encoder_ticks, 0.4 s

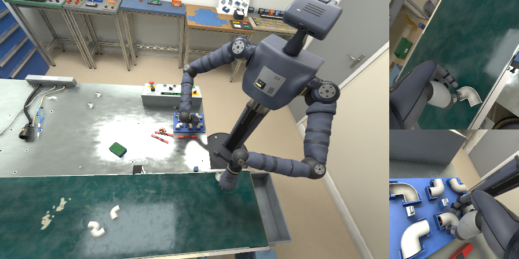R joints 31 45 -65 89 72 -98 -139, 327 -282 38, 2 -3 -100, -100 1 -2, 21, tips 15 28 124, 24 64 125, 6 64 125, -10 40 63, -21 39 57. L joints 57 32 -76 94 38 -83 80, 548 138 164, -22 -6 -97, -92 -33 23, 4, tips 15 -33 124, 15 -60 126, 7 -44 74, -10 -40 66, -21 -39 59. Torso joints 825. Base. Camera 899 121 1011, -48 -30 -83, -67 73 13
2399,2557,1310,3065,2870,929,469,21,15,28,124,24,64,125,6,64,125,-10,40,63,-21,39,57,2693,2416,1182,3115,2483,1100,2962,4,15,-33,124,15,-60,126,7,-44,74,-10,-40,66,-21,-39,59,825,0,0,2048

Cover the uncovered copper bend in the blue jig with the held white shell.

2400,2560,1313,3072,2873,925,478,24,16,26,124,24,65,125,6,66,125,-10,41,63,-21,39,57,2680,2412,1178,3103,2470,1117,2965,0,15,-38,124,16,-55,126,7,-44,74,-10,-40,66,-21,-39,59,825,0,0,2048
